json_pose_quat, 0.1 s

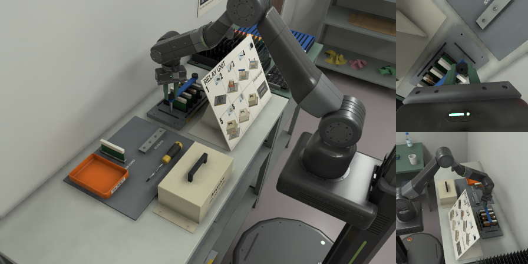R 681 -27 107, 0 0 -100, 65 76 0, 26. Base. Camera 74 901 934, 34 -66 -68, -87 -50 5
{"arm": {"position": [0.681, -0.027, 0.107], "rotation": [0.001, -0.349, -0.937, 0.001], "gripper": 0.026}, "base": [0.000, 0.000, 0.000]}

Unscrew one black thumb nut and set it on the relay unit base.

{"arm": {"rotation": [0.002, -0.569, -0.822, 0.001], "gripper": 0.041}}
